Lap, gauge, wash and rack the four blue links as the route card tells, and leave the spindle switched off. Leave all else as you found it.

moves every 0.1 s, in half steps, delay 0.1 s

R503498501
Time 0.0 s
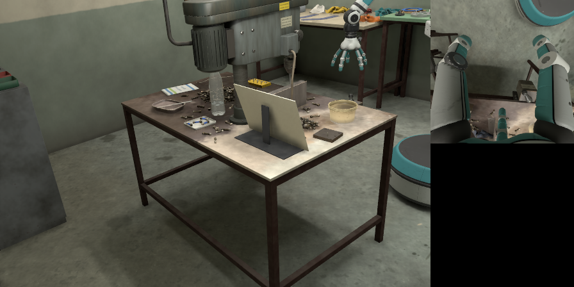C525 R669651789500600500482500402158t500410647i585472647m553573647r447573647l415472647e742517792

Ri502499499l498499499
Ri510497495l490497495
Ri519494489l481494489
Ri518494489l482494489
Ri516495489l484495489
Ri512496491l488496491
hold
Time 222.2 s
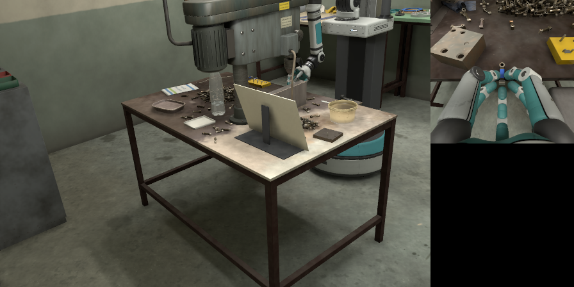C525 R594682811431552449499569572023t500480646i519494647m511516647r489516647l481494647e634548840

hold
hold
hold
hold
Ri499500500m499499500r501499500l501500500
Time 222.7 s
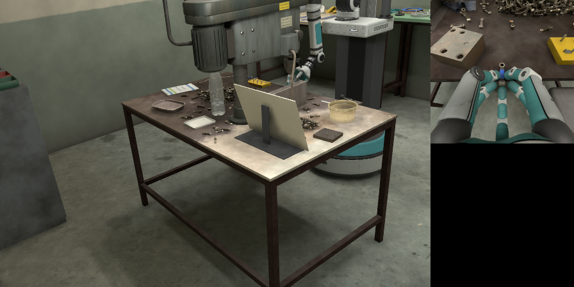C525 R594682811431552449499569572023t500480646i519494647m511516647r489516647l481494647e634548840

Rt500504500i496501500m497496500r503496500l505501500
Rt500505500i495501500m497495500r503495500
Rt500505500i495502500m497495500r503495500l506502500
Rt500501500i495502500m497495500r504495500l506502500
Rt500499499i499500499m496495499r504495499l506502499
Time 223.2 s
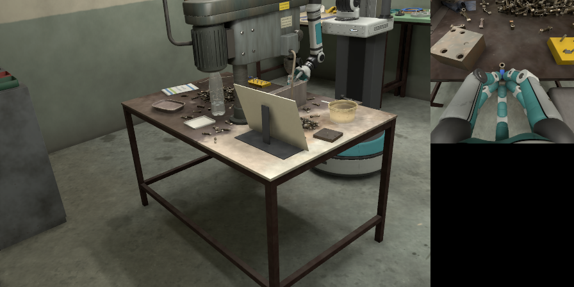C525 R594682811431552449499569572014t500484647i515495647m508511647r491512647l486496647e634548840

Rm497496499r504495499
Rm499499499r505493501l502500499
hold
Rt500503499i494502497m494493496r505493496l508503496
Rt500508496i486504493m490487491r508489488l516505491
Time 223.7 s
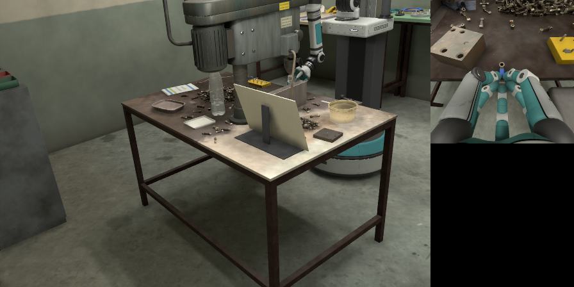C525 R594682811431552449499569572010t500483646i515495647m508510648r495507650l488496648e634548840

Rt500513493i480506488m486482485r512484482l522508485
Rl522508485
Rr511485486
Rm486484487r511485487
hold
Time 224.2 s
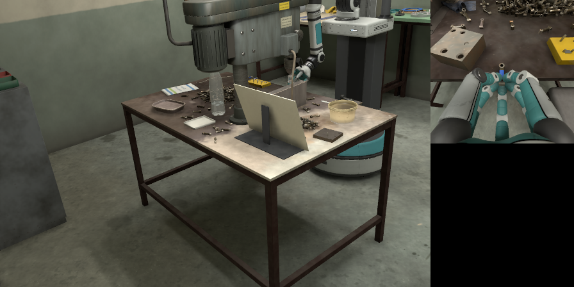C525 R594682811431551449499569572006t500485645i513497646m507507646r495506646l489496647e634548840

hold
hold
hold
hold
Ri482503489m485485487r511486488
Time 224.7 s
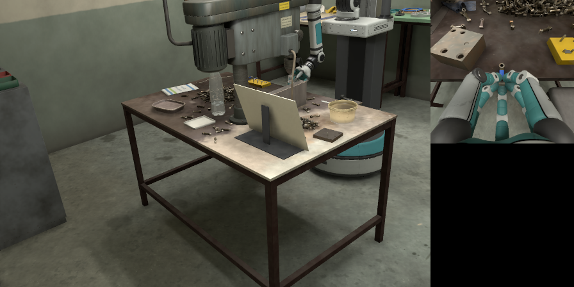C525 R594682811431551449499569572006t500485645i513497646m507508646r495506647l489496647e634548840

hold
Ri483503490r510487489l520508487
Rt500505497i491501495m493493494r505493495l510504494
Rt500499500i500500501m500499500r500500499l501500500
Ri501500500m501500500r500500499l499500500
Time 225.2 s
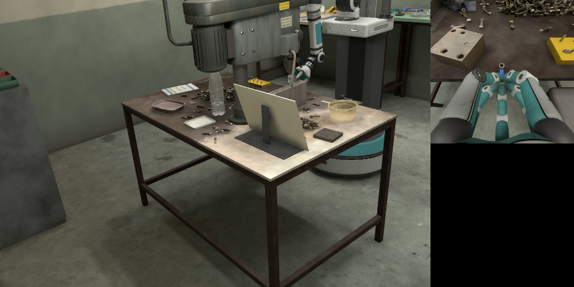C525 R594682811431551449499569572007t500485645i513497646m507508647r495507647l488496647e634548840

Rt500499500r500500499
Rt500499500i500500499m500500499l500500499
Ri501500499m501501499r500501499l499500499
Rt500495499i504499499m503503499r498503499l496499499
Rt500495500i505498500m503504500r498503500l496498500
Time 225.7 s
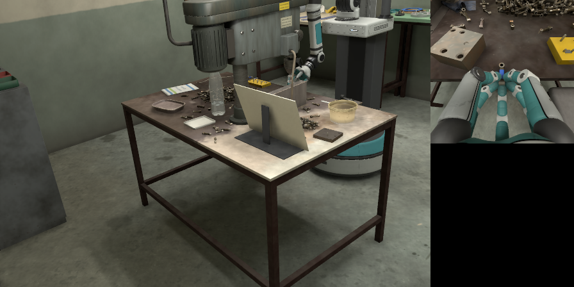C525 R594682811431552449499569572011t500483645i515496646m509510647r494509646l486496647e634548840

Rt500497500i503499500l496498500
Rt500501500i501500500m501501500l499499500
Rt500503500i499500500
Rm500501500r499501500l499500500
Rt500501501i500499501m501503500r497504500l497500500
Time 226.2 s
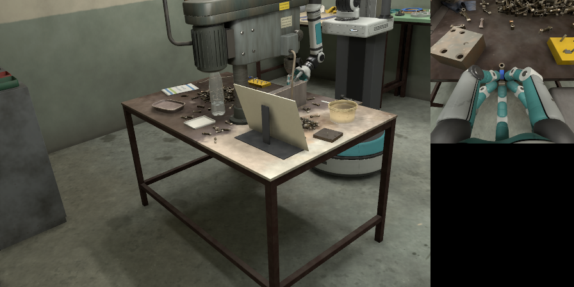C525 R594682811431552449499569572017t500481645i519495646m511513646r492511647l483494647e634548840

Rt500499501i501499501m501504500r496505500
Rl498500500
Rt500499501
Rt500499501
R501496504
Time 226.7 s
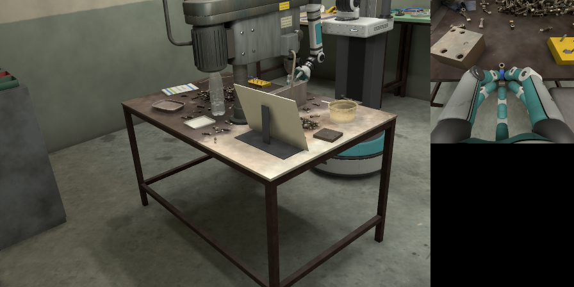C525 R594682811431552449499569572024t500480646i519494646m512516646r488516646l480494647e634548840

R506494506
R511488509
R517482513
R518480515
R515484512
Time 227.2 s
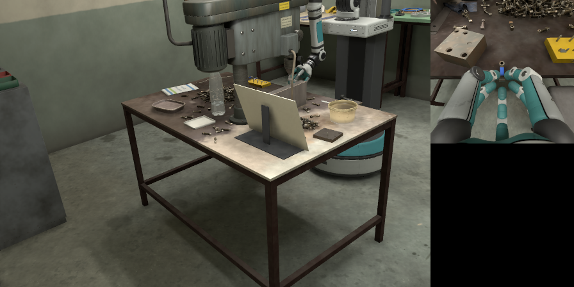C525 R597679813431552449499569572025t500480647i519494646m512517646r488516647l480494647e634546840

R510490509
hold
hold
hold
R501498502
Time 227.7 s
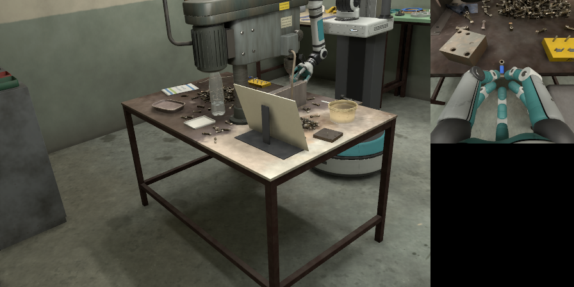C525 R599677815431552449499569572025t500480647i519494646m512517646r488516647l480494647e635544840

hold
hold
hold
hold
hold
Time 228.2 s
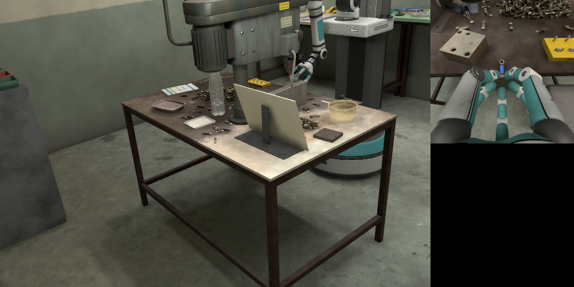C525 R599677815431552449499569572025t500480647i519494646m512517646r488516647l480494647e635544840

hold
hold
hold
hold
hold
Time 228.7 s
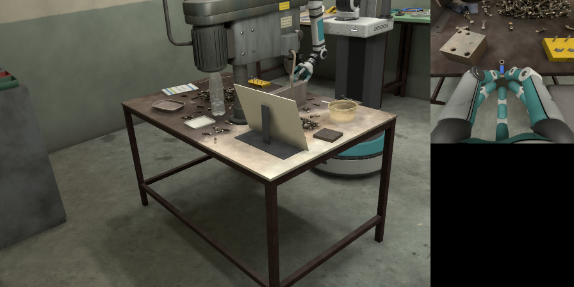C525 R599677815431552449499569572025t500480647i519494646m512517646r488516647l480494647e635544840

R496504499
R492510496500498500500
R487514492
R483514489498498501500
R487512492
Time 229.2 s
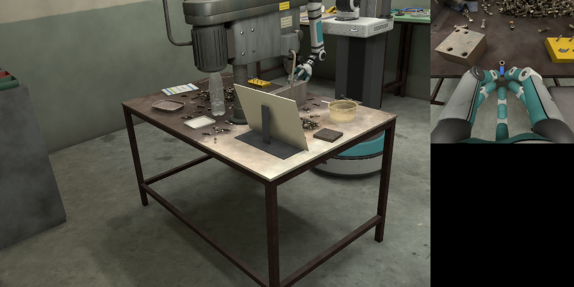C525 R596680813431551449498569572025t500480647i519494646m512517646r488516647l480494647e634546840

R490506495
hold
hold
R501498502
hold
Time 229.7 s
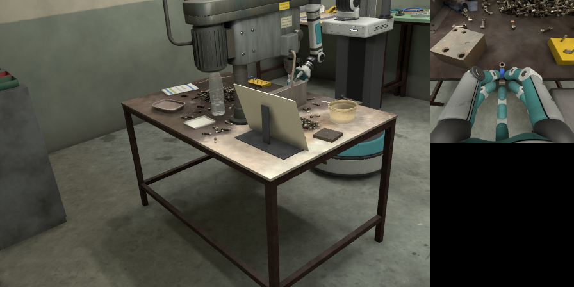C525 R595681812431551448498570572025t500480647i519494646m512517646r488516647l480494647e633548840

hold
hold
Rl501500500
Rt500504500i497501500m498498500r502497500l504501500
Rt500505500i496501500m498497500r503496500l505501500
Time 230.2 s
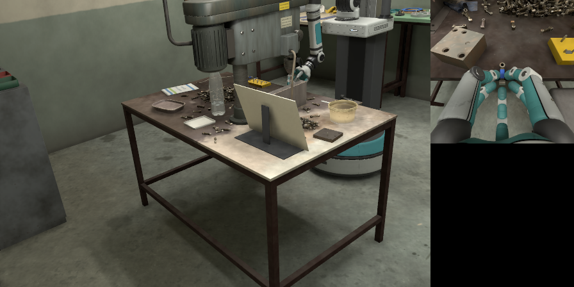C525 R595681811431551448498570572024t500480647i519494646m512517646r488516647l481494647e633548840

Rt500505500i495501500m498497500r503496500l505502500
Rt500505500i495501500m498496500r503496500l505502500
Rt500505500i495501500m497496500r503496500l505502500
Rt500500499i499500500r503496500l506502500
Rt500499499m497496500r503495499l506502499
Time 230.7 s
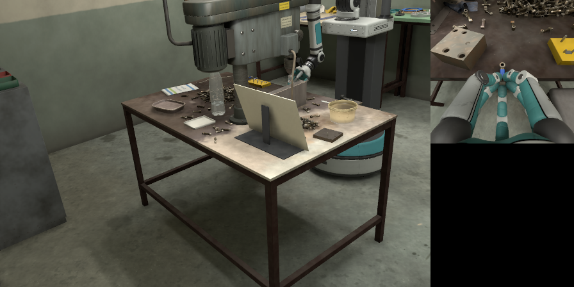C525 R595681811431551448498570572012t500486648i514496647m509512647r492511647l487496647e633548840

Rm500499500r504495499l501500499
Rr503495500
Rt500506497i490503495m494494495r505493495l510504494
Rt500511494i483505490m490488490r509488489l518507489
Rt500514492i479507487m487484487r512484485l522508486
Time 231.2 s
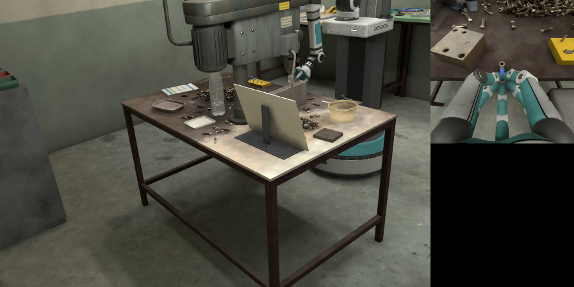C525 R595681811431551448498570572008t500486646i514495647m509510646r495507647l489496647e633548840

hold
Rr511485487
hold
hold
hold
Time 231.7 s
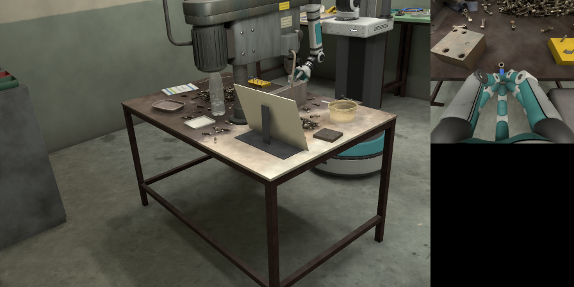C525 R595681811431551448498570572006t500487645i513496647m508509646r495507646l490496647e633548840

hold
hold
hold
Ri480507487m487486488r511486488l521507486
hold
